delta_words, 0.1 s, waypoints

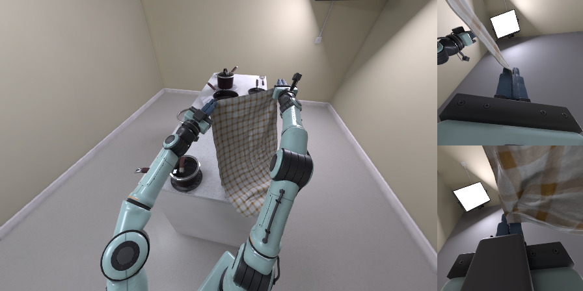R 312 280 747, 10 -9 99, -99 1 10, 6. L -23 284 533, 55 -28 79, -81 -41 42, 6. Camera 1623, 0 69 72, 100 0 0

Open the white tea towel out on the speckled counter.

R left 17 up 3 away 25 tipaway 4 ccw 2 close 1 L left 16 up 4 away 24 tipaway 2 ccw 8 tipright 1 close 5
